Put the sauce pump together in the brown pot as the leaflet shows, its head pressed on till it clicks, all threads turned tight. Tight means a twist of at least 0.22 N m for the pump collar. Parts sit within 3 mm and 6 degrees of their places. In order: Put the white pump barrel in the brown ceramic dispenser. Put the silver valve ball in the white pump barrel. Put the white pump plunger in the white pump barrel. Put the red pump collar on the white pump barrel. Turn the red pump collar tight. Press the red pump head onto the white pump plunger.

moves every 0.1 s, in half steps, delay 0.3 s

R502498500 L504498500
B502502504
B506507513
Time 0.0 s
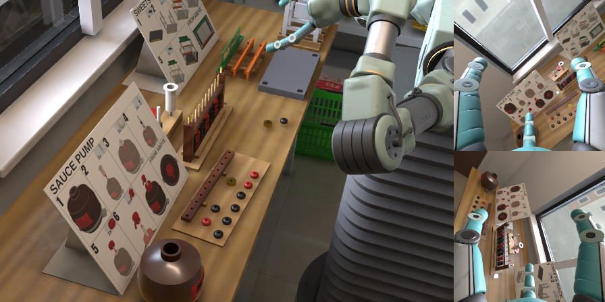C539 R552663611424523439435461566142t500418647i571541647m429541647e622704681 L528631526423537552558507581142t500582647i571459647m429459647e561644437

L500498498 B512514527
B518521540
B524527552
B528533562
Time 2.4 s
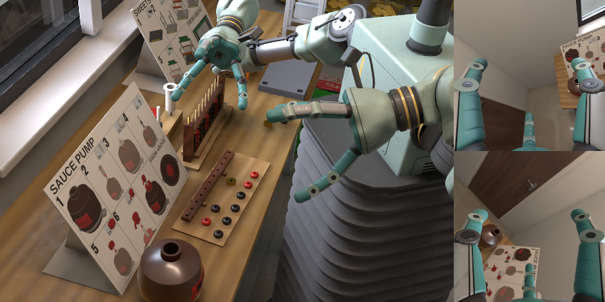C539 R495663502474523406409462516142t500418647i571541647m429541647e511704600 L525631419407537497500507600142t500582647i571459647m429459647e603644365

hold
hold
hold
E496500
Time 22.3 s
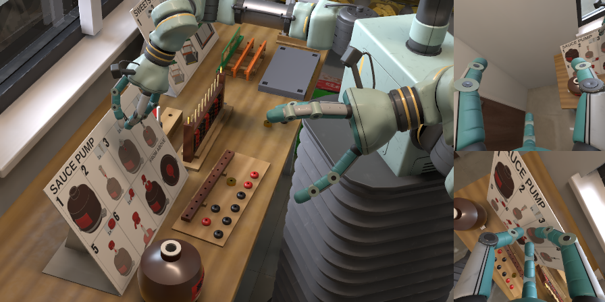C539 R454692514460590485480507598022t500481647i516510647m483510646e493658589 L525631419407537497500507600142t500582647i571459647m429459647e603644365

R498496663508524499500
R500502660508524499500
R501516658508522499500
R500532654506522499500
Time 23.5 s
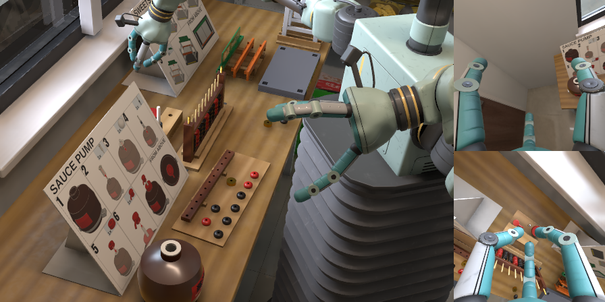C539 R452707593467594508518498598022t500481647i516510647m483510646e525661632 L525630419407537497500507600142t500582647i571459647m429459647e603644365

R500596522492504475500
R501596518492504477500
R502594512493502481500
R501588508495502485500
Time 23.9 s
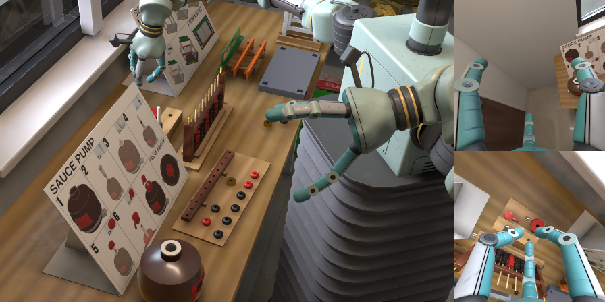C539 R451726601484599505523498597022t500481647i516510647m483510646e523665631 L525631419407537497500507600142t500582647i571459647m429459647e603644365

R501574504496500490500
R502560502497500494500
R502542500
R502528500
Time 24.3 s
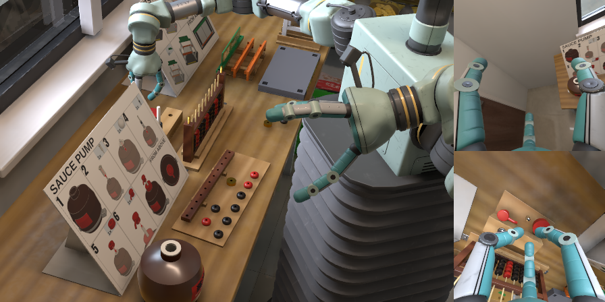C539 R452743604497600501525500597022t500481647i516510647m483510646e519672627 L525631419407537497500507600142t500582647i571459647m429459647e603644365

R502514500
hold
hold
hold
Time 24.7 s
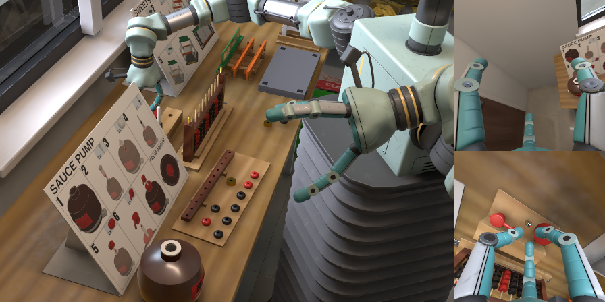C539 R452752604500600500524500597022t500481647i516510647m483510646e517676624 L525631419407537497500507600142t500582647i571459647m429459647e603644365

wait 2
R502496498
R501496496
hold
R504496497
hold
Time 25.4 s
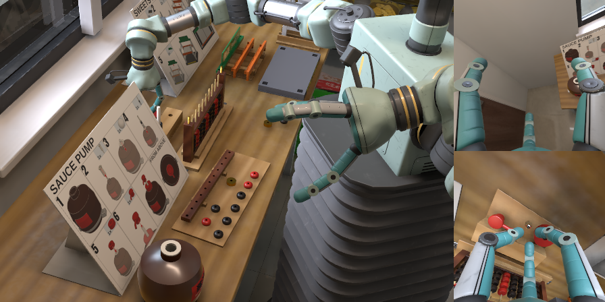C539 R452753604500600500525500597022t500481647i516510647m483510646e517676624 L525631419407537497500507600142t500582647i571459647m429459647e603644365

hold
hold
hold
hold
hold
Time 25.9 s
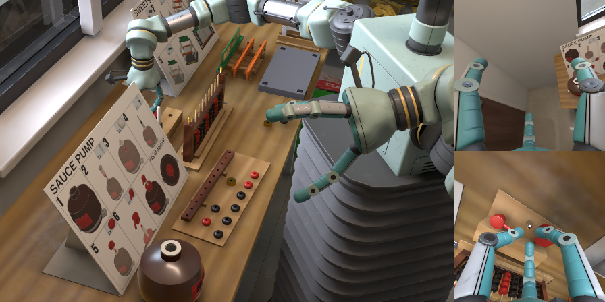C539 R452753604500600500525500597022t500481647i516510647m483510646e517676624 L525631419407537497500507600142t500582647i571459647m429459647e603644365

R502512500500498500500
R500530498500496500500
R502542498500494500500
R502544498
R502534500
R502524498
R502512500
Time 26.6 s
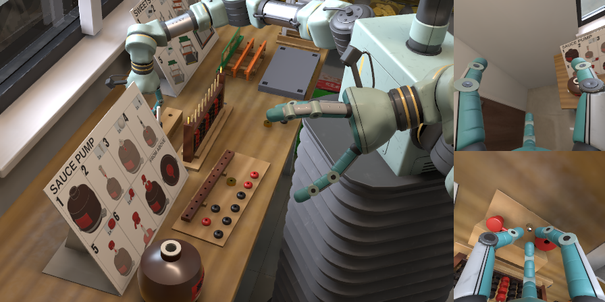C539 R451758604500600500523500597022t500481647i516510647m483510646e517678623 L525631419407537497500507600142t500582647i571459647m429459647e603644365

hold
hold
Rt500504500i496497500m503498500
Rt500505500m504498500
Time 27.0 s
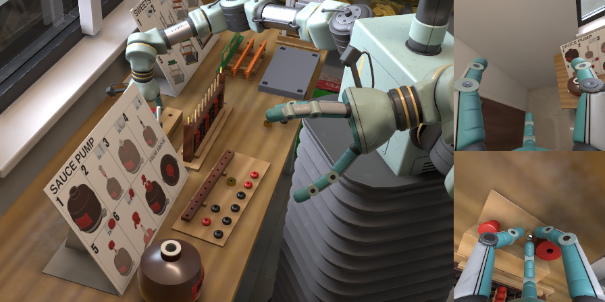C539 R451763603500600500522500598022t500481647i516510647m483510646e516681622 L525631419407537497500507600142t500582647i571459647m429459647e603644365

Rt500505500i495497500m504498500
Rt500505500i495497500m504497500
Rt500505500i495497500m504497500
Rt500505500i499499499m504497500
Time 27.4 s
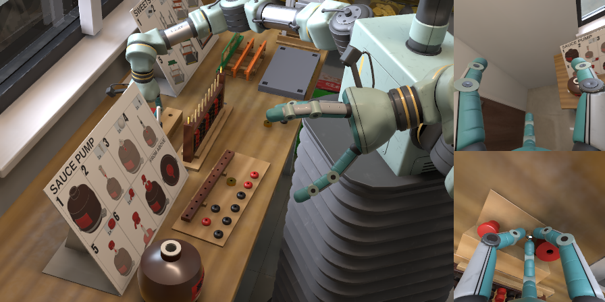C539 R451763603500600500522500598015t500484647i513508647m486508647e516681622 L525631419407537497500507600142t500582647i571459647m429459647e603644365

Rt500501499i497498498m502499499
Rt500504497i492496495m506497496
Ri492496496
Ri493496497m505497497
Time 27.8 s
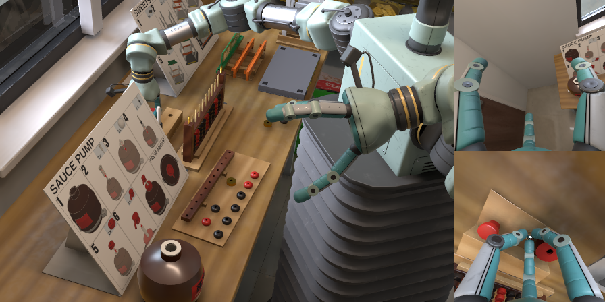C539 R451763603500600500522500598010t500488648i512507648m488506647e516681622 L525631419407537497500507600142t500582647i571459647m429459647e603644365

hold
hold
R502480500
R502462500
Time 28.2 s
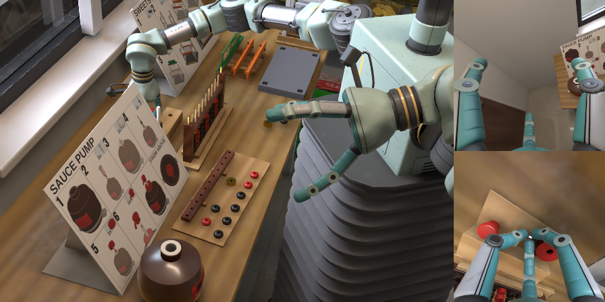C539 R451763604500600500522500598009t500488646i511506647m489506646e516681622 L525631419407537497500507600142t500582647i571459647m429459647e603644365

R502438500503500504500
R504422499503500508500
R505412495504500513500
R505408495505500515500
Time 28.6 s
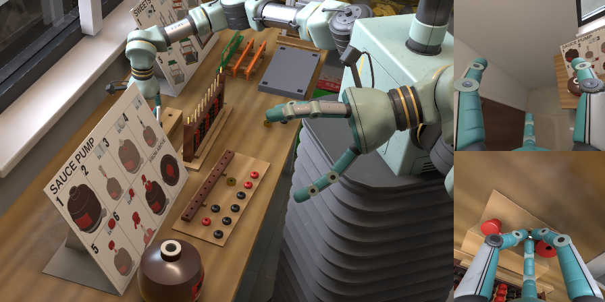C539 R451760604500600500522500598009t500488646i511506647m489506646e516680622 L525631419407537497500507600142t500582647i571459647m429459647e603644365

R507406491505500517500
R506406489507500519500
R508406486508500521500
R507406483508500523500
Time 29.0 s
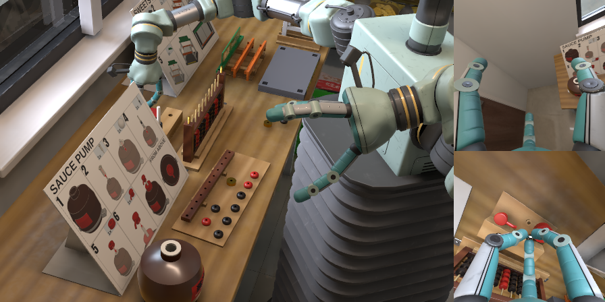C539 R452745603492600502522499598009t500488646i511506647m489506646e520673627 L525630419407537497500507600142t500582647i571459647m429459647e603644365

R508402478506500525500
R509400470506500525500
R513394459504500526500
R515392447504500524500
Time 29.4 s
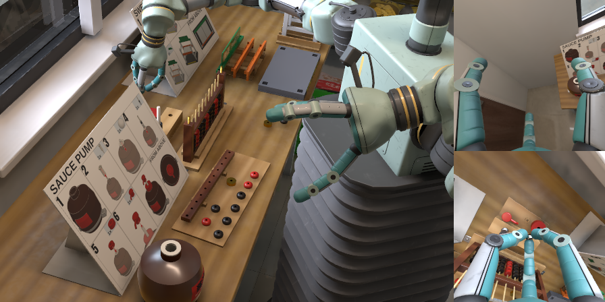C539 R452729601479598507522498598009t500488646i511506647m489506646e525667632 L525631419407537497500507600142t500582647i571459647m429459647e603644365

R519392422499498520500
R523400399496498515500
R527420374492498510500
R530444359489498504500i495496497m505498498
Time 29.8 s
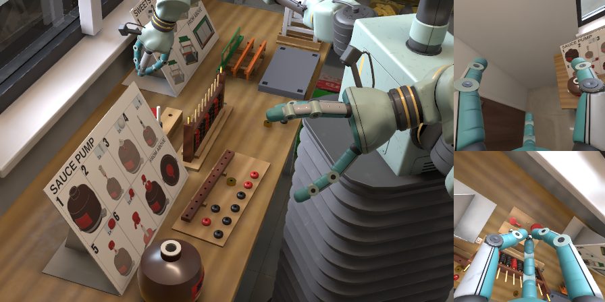C539 R453711594464593510522498598009t500488646i511506647m489506646e527663634 L525630419407537497500507600142t500582647i571459647m429459647e603644365

R533468350486496500500
R534482348486496498500
R534492346484496499500
R534498346483496497500
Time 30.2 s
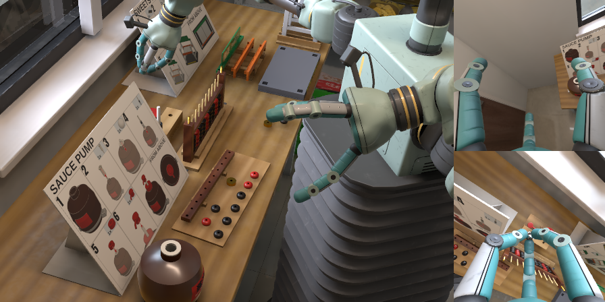C539 R458698572459591504521504598009t500488646i511506647m489506646e520660629 L525631419407537497500507600142t500582647i571459647m429459647e603644365

R532506348483496497500
R533510350485496496500
R533516352485498496500
R532518356485498496500
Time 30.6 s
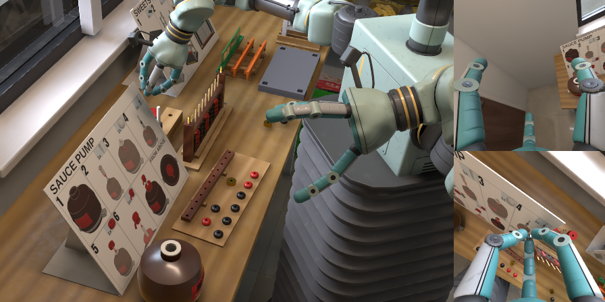C539 R463697545460592495519513597009t500488646i511506647m489506646e507661615 L525631419407537497500507600142t500582647i571459647m429459647e603644365

R533520360485498495500e454518390
R529520365486496492500e462514387
R528520371492496487500e467498390
R525522378497498482500
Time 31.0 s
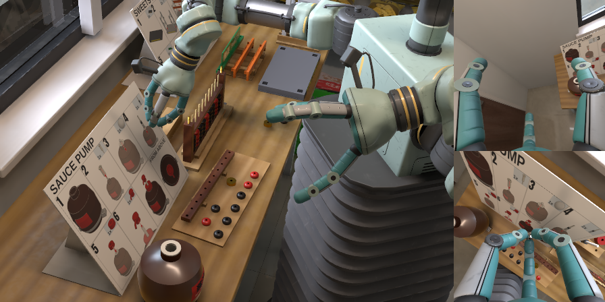C539 R468701519462592487518521596009t500488646i511506647m489506646e496664597 L525631419407537497500507600142t500582647i571459647m429459647e603644365

R523522388501498480500
R521520399504498479500
R519518409505498481500
R518520418507500481500
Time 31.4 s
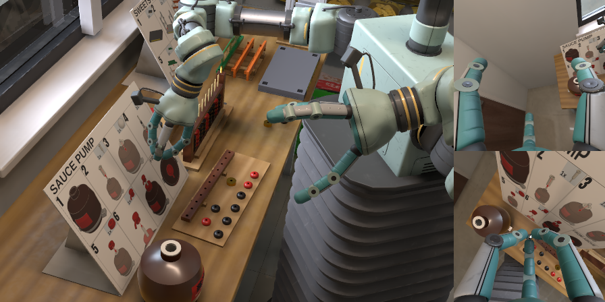C539 R473705496470594483518523596009t500488646i511506647m489506646e489664577 L525631419407537497500507600142t500582647i571459647m429459647e603644365

R517520424507500483500
R516520430509500484500
R515522434509500484500
R513524437510500486500
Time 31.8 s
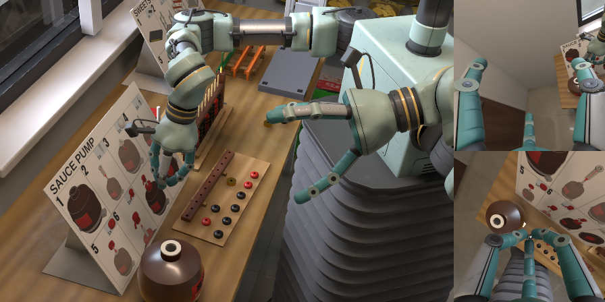C539 R476709479482597486520517596009t500488646i511506647m489506646e488665559 L525631419407537497500507600142t500582647i571459647m429459647e603644365

R512526439508500486500
R512528441508500488500
R513536445508500490500e523518423
R512540451509500492500e525524425
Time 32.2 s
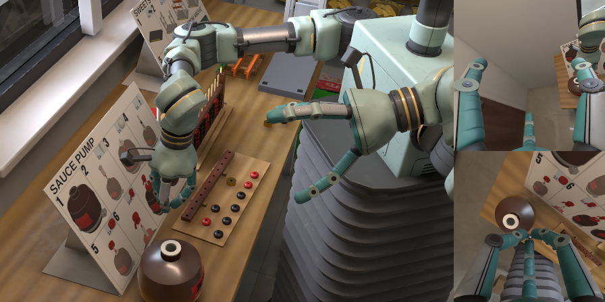C539 R479713468492599492521509597009t500488646i511506647m489506646e489665543 L525631419407537497500507600142t500582647i571459647m429459647e603644365

R510546464507500493500
R508546476505498495500
R504538489
R502528498
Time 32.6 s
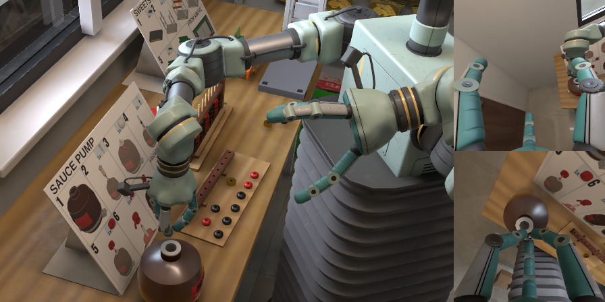C539 R481720458498600498522502598009t500488646i511506647m489506646e492667530 L525631419407537497500507600142t500582647i571459647m429459647e603644365

R500514502
hold
hold
hold
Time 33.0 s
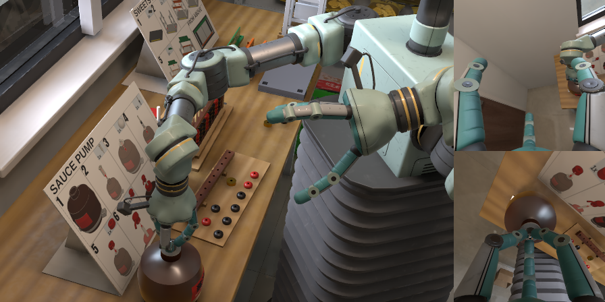C539 R481727455500600500521500598009t500488646i511506647m489506646e495671525 L525631419407537497500507600142t500582647i571459647m429459647e603644365

hold
hold
hold
R503498506i494496497m505497497
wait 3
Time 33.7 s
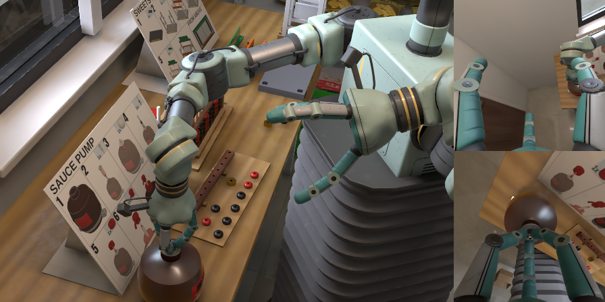C539 R481727455500600500521500598009t500488646i511506647m489506646e495672525 L525631419407537497500507600142t500582647i571459647m429459647e603644365

R501496504t500503499i496497498m504498498
R501494504t500501500i499499500m501499500
R501492504t500499500i501500500m499500500
R502490502t500498500i502501500m498501500
R502484502t500497499i503502499m497502499
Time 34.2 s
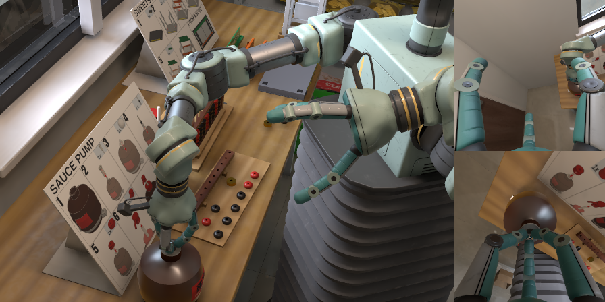C539 R481727456500600500521500598009t500487646i511506647m489506646e495672525 L525631419407537497500507600142t500582647i571459647m429459647e603644365

R502476502t500496500i504502500m496502500
R503468504t500494500i506504500m495503500
R503466504
R503476504m498502500
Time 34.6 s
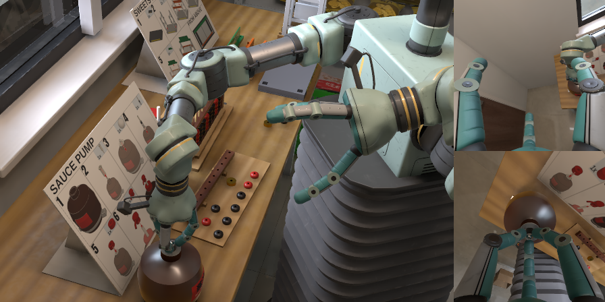C539 R481726456500600500521500598013t500485647i513507647m487507646e495671525 L525631419407537497500507600142t500582647i571459647m429459647e603644365

R501486504
hold
Ri500500499
hold
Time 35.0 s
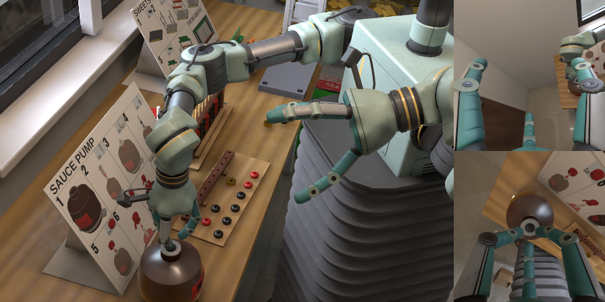C539 R481721456500600500521500598025t500479647i518510647m482510646e494668525 L525631419407537497500507600142t500582647i571459647m429459647e603644365

R503494504
R501482506
R500468510496502503500
R496454525495500505500
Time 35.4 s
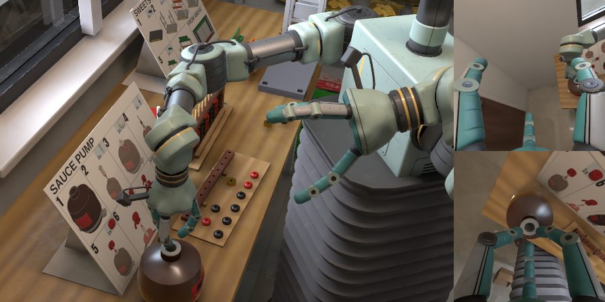C539 R481721456500600500521500598025t500479647i518510646m482510646e494667525 L525631419407537497500507600142t500582647i571459647m429459647e603644365

R493448542493500507500
R492452556492500510500
R489462563490500510500
R488472569490500512500
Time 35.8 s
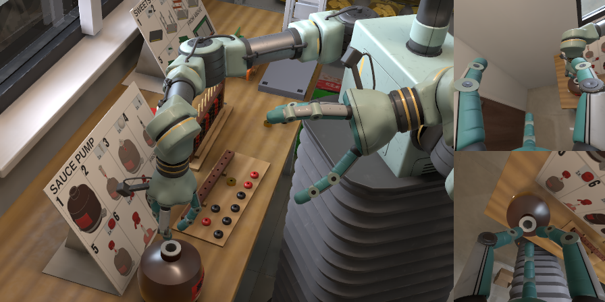C539 R481716458498600498521503598025t500479647i519510646m482510646e493665528 L525631418407537497500507600142t500582647i571459647m429459647e603644365

R486478571490500514500e485510580
R487484575491500516500e488514585
R487490577491500516500
R486492582491500518500
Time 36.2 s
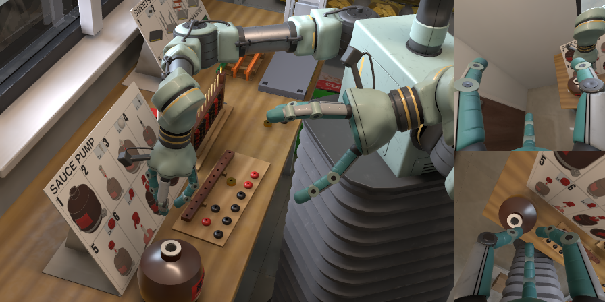C539 R478710468491599492521510597025t500479647i519510646m482510646e489662541 L525631419407537497500507600142t500582647i571459647m429459647e603644365

R485492586491502518500
R484494592491502520500
R485496598494502521500
R484496606496500521500
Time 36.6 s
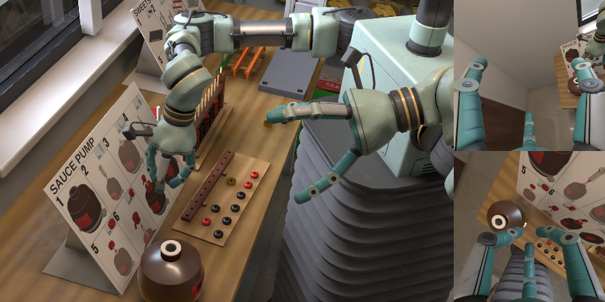C539 R475708481481597486519518597025t500479647i519510646m482510646e488664556 L525631419407537497500507600142t500582647i571459647m429459647e603644365

R485496614499502520500
R483494625503502516500
R484494631508502511500e536496615
R484492639511502506500e544496610
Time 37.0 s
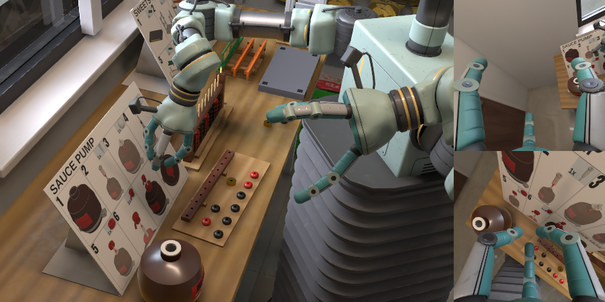C539 R472707498469593483518524596025t500479647i519510646m482510646e489665575 L525631419407537497500507600142t500582647i571459647m429459647e603644365

R486494641513502504500e549490605
R488492642514504502500
R491494644514504500500
R490492650515504491500
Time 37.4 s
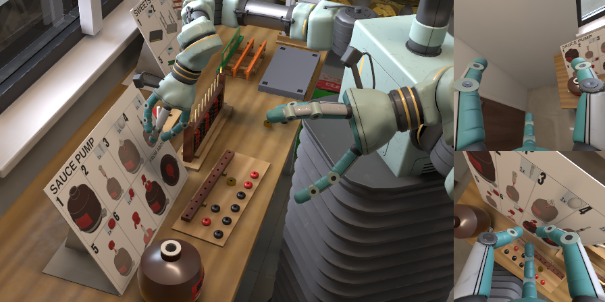C539 R468707521462592487517521596025t500479647i519510646m482510646e495665595 L525631419407537497500507600142t500582647i571459647m429459647e603645365

R488494654515502483500
R488500654516502473500
R489510648513502469500
R491520634507500468500
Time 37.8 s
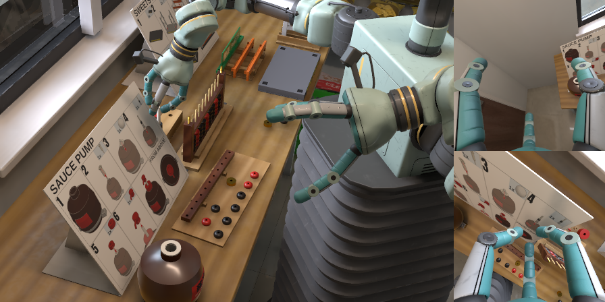C539 R466706546464593495519512597025t500479647i519510646m482510646e506662614 L525631419407537497500507600142t500582647i571459647m429459647e603645365

R493534621503500469500
R494550605501500471500
R493564590499500474500
R495572566499500480500
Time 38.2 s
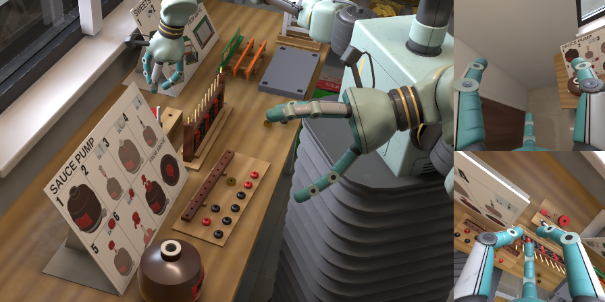C539 R464708572481598501521503598025t500479647i519510646m482510646e516659626 L525631419407537497500507600142t500582647i571459647m429459647e603645365

R497574543497500484500
R500568524498500490500
R502558512499500494500
R503540504
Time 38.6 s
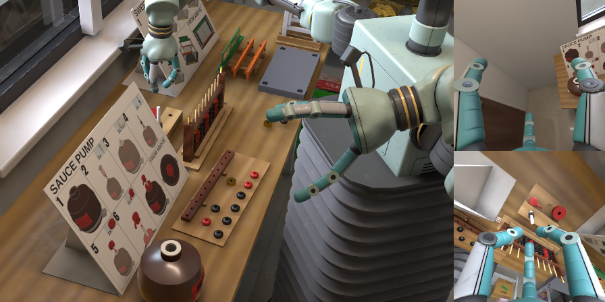C539 R463720586496600501521500598025t500479647i519510646m482510646e521662630 L525631419407537497500507600142t500582647i571459647m429459647e603645365

R502526500
R502512500
hold
hold
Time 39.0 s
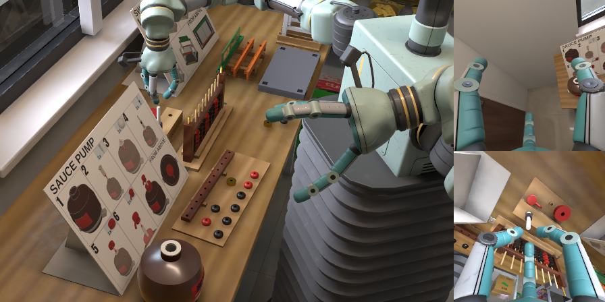C539 R463730589500600500521500598025t500479647i519510646m482510646e521665629 L525631419407537497500507600142t500582647i571459647m429459647e603645365

R502498500
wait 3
R502496498
R503496495
hold
hold
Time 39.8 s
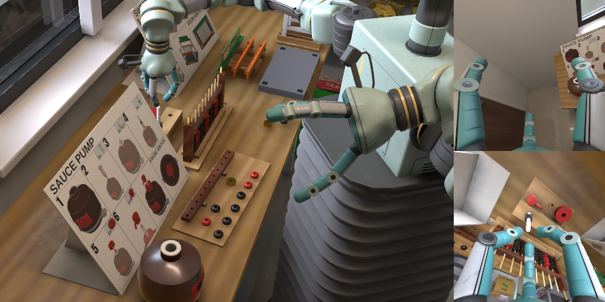C539 R463731589500600500521500598025t500479647i519510646m482510646e521666629 L525631419407537497500507600142t500582647i571459647m429459647e603645365

R502498500
hold
hold
hold
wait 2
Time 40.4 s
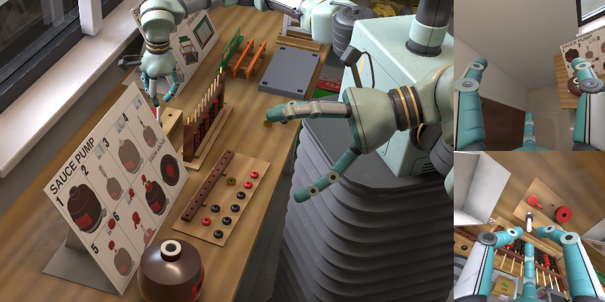C539 R463731588500600500521500598025t500479647i519510646m482510646e521666629 L525631419407537497500507600142t500582647i571459647m429459647e603645365

R502516500
R502536498
R502552498
R502552500t500504500i497499500m503498500
R502542500t500505500i496498500m504498500
R504530499t500505500
Rt500505500i496498500m504498500
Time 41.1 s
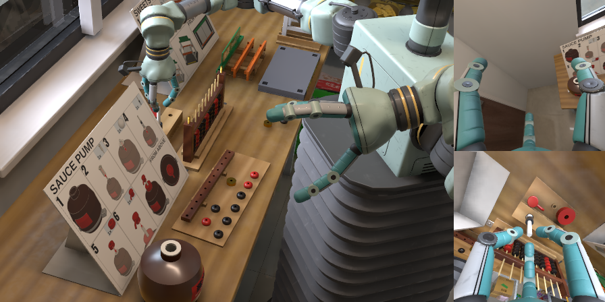C539 R463736588500600500521500598025t500479647i519510646m482510646e520668629 L525631419407537497500507600142t500582647i571459647m429459647e603645365

Rt500505500i496498500m504498500
Rt500505500i496498500m504498500
R502498500t500505500i496498500m504498500
Rt500505500i496498500m504497500
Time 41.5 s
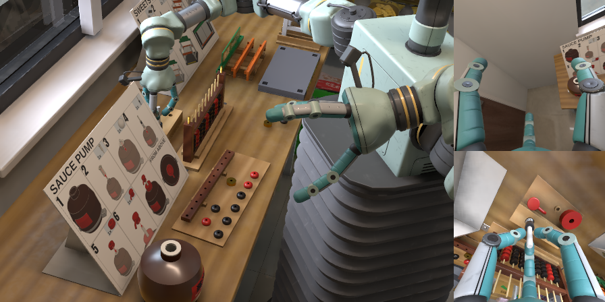C539 R463743588500600500521500598016t500485647i515509646m486508646e520670628 L525631419407537497500507600142t500582647i571459647m429459647e603645365

Rt500501500i499499500m501499500
Rt500508495i490494493m510494493
R502496502t500515490i481488486m520488486
R502482502t500521486i475485480m525485480
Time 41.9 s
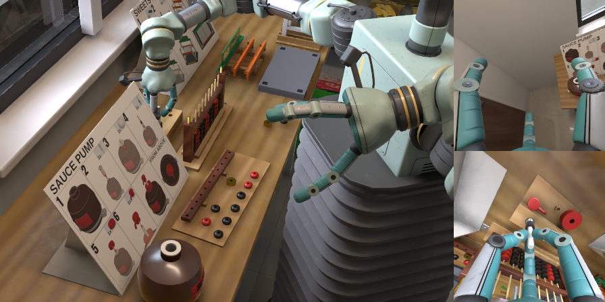C539 R463743588500600500521500598007t500490647i511507647m490506647e520670628 L525631419407537497500507600142t500582647i571459647m429459647e603645365

R502464502i476486482m524486481
R502438500t500519488m524487482
R502416498501500504500m524488482
R505392495502500510500
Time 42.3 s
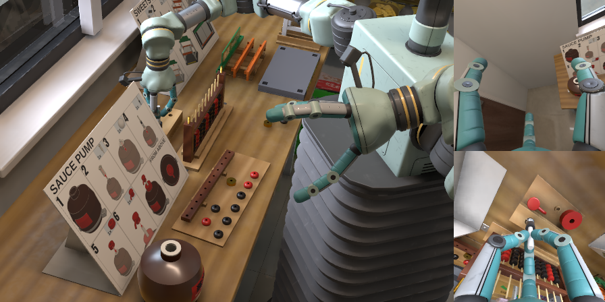C539 R463743588500600500521500598004t500492646i510506645m491505646e520670628 L525631419407537497500507600142t500582647i571459647m429459647e603645365

R508376488505500515500
R513370480506500521500
R515370471506502525500
R521380458505500530500
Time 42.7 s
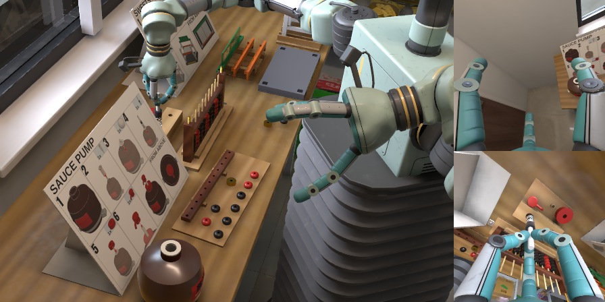C539 R463730588498600500521500598003t500492645i510506645m491505645e521666630 L525631419407537497500507600142t500582647i571459647m429459647e603645365

R525390447503500530500
R532404429501500528500
R536416415499500527500
R540430394494498523500
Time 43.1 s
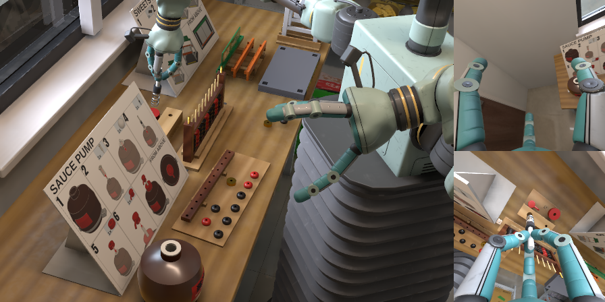C539 R465708583483599503521500598003t500492645i510506645m491505645e523659632 L525630419407537497500507600142t500582647i571459647m429459647e603645365

R541442375491498520500
R537456364488498512500
R533466360487498504500
R525476364486498498500t500518489m525489482
